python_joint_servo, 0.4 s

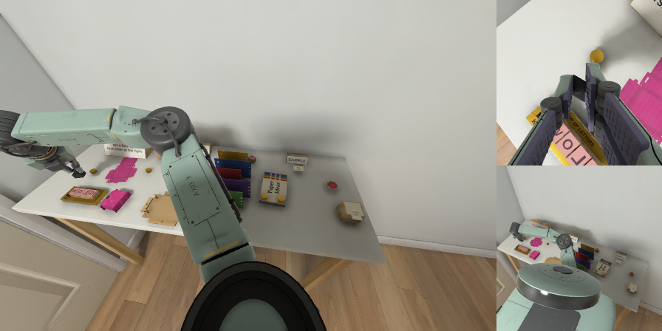R joints -26 108 -98 72 -96 68 57, 595 644 89, 35 40 -85, 71 -70 -4, 13. Torso joints 571. Base. Camera 237 5 503, 70 5 -71, 7 -100 0
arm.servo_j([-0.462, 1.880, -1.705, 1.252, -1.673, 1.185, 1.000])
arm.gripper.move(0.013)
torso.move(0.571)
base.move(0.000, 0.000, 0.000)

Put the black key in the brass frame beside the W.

arm.servo_j([-0.381, 1.831, -1.609, 1.283, -1.578, 1.100, 0.636])
arm.gripper.move(0.000)
